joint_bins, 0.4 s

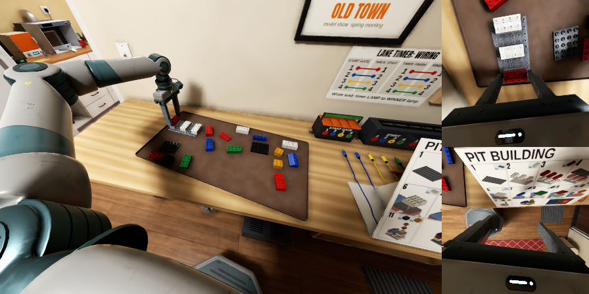R joints -6 118 23 118 -58 90 -144, 415 -436 254, 0 0 -100, 0 -100 0, 128. L joints 104 62 -108 85 97 -85 -65, 624 509 50, 0 0 -100, -100 -5 0, 72. Torso joints 652. Base. Head 23 46. Camera 129 32 498, 64 27 -72, 39 -92 0

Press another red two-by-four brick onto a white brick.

128 128 128 128 128 128 128 255 139 116 125 139 135 123 172 144 127 128 128 128 128 128
